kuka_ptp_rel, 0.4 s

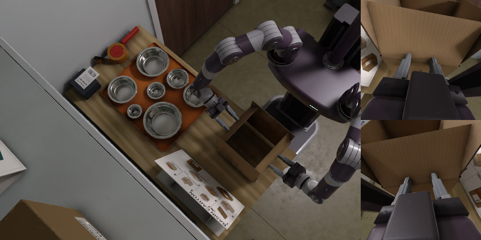R joints 25 42 37 79 -121 -77 20, 425 -155 1067, 1 92 -40, 100 -1 -1, 55. L joints 19 42 39 79 -116 -76 19, 427 106 1064, -3 -93 -36, -100 3 0, 50. Torso joints 859. Base. Camera 860 86 2649, -17 -25 -95, -69 72 -7

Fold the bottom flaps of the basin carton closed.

R: PTP_REL {A1 -5.31, A2 -10.19, A3 0.44, A4 7.32, A5 -2.80, A6 14.79, A7 6.13}
R: GRIP(54.9)
L: PTP_REL {A1 -5.63, A2 -10.63, A3 -0.45, A4 7.51, A5 -3.44, A6 15.56, A7 7.45}
L: GRIP(50.1)
